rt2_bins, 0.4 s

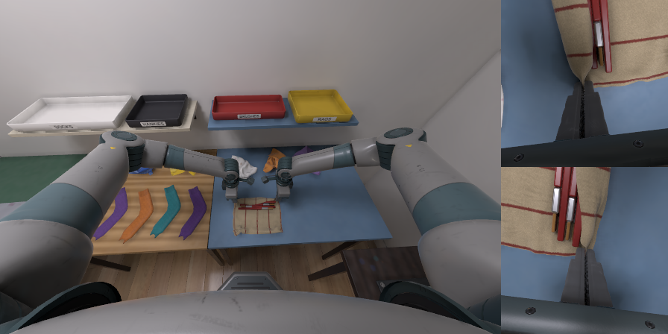R 537 -144 28, 0 0 -100, 100 1 0, 2. L 529 79 28, 0 0 -100, -100 0 0, 2. Base. Head 0 52. Camera 133 0 807, 62 0 -79, 0 -100 0

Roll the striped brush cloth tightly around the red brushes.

0 127 127 138 128 112 128 255 127 128 136 128 112 128 245 128 128 128 128 128
